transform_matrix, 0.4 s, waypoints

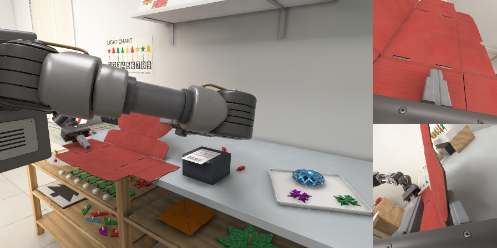R 622 -137 930, 21 97 -13, 83 -25 -50, 40. L 479 186 817, -9 -87 -48, -99 11 0, 0. Base. Camera -158 -707 1149, 83 51 -22, 52 -85 1
right matrix: 0.513 0.831 0.215 0.622 -0.002 -0.249 0.968 -0.137 0.858 -0.497 -0.126 0.930; gripper: 0.040
left matrix: -0.056 -0.994 -0.093 0.479 -0.481 0.108 -0.870 0.186 0.875 -0.004 -0.484 0.817; gripper: 0.000
base: 0.000 0.000 0.000

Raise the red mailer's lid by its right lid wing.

right matrix: 0.512 0.832 0.215 0.614 -0.001 -0.250 0.968 -0.176 0.859 -0.496 -0.127 0.935
left matrix: -0.050 -0.994 -0.094 0.479 -0.495 0.106 -0.862 0.186 0.867 0.003 -0.497 0.812
